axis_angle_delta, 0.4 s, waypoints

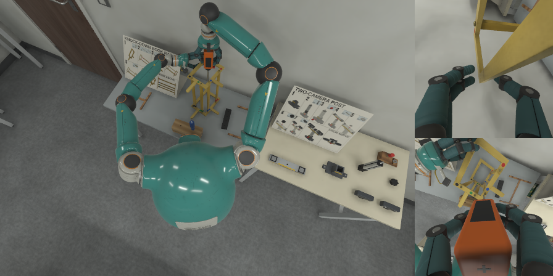R 487 -128 518, -2 0 -100, -14 -99 0, 35, tips 0 -26 145, 12 26 146, -12 26 146. L 634 -118 344, 11 -96 -26, -3 26 -96, 31, tips 0 25 146, 12 -24 147, -12 -24 146. Base. Camera -157 -42 1295, 33 -5 -94, -12 -99 1

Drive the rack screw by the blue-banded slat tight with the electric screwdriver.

right position: -0.1 0.0 0.2; gripper: 2.1; thumb: 0.0 3.3 -1.5; index: 0.0 -2.8 -1.1; middle: 0.0 -2.7 -1.0
left position: 0.0 0.0 0.0; rotation: -0.78 0.17 0.60 0.9; gripper: 2.2; thumb: 0.0 -0.4 0.0; index: 0.0 0.5 0.0; middle: 0.0 0.4 0.0
base: 0.0 0.0 0.0
